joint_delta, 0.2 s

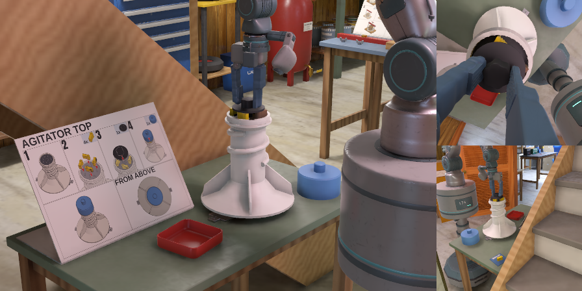R joints -12 25 117 1 38 -112, 488 103 290, -1 1 -100, -84 -55 0, 35. Torso joints 255. Base. Camera -925 1053 778, 81 -48 -34, -51 -86 0

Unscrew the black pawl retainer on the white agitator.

R507500494491499196490 B500500500
